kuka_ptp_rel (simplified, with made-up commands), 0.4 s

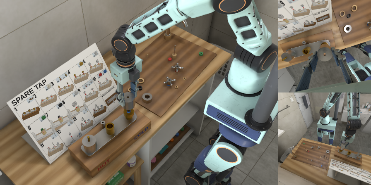R joints -76 29 -43 114 27 47 26, 358 287 205, 0 0 -100, -14 -99 0, 49. Torso joints 445. Base. Camera -144 858 1126, 40 -51 -76, -79 -61 -1

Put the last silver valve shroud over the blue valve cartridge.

PTP_REL {A1 0.74, A2 0.95, A3 0.87, A4 0.20, A5 0.89, A6 -1.01, A7 -0.67}
GRIP(38.5)
